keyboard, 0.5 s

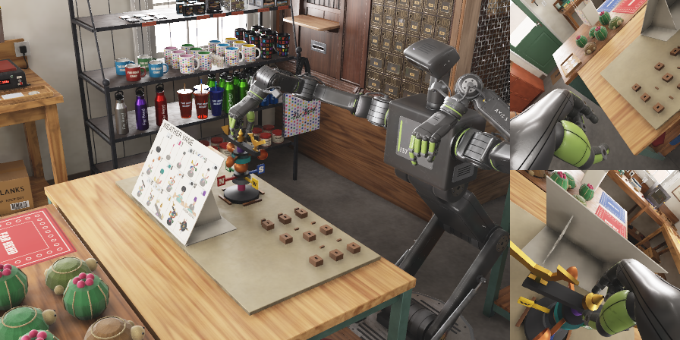R -48 762 1900, -3 100 -1, -88 -3 -47, 14, tips 15 28 124, 15 70 125, 7 44 70, -10 41 62, -21 40 56. L 457 653 1457, -1 100 1, 91 0 41, 21, tips 15 -22 124, 15 -72 126, 6 -43 74, -10 -40 66, -21 -39 59. Base. Camera 1008, 0 42 91, 100 0 0

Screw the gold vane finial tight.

R> x10 thumb -16 9 -1 index 17 -8 -1
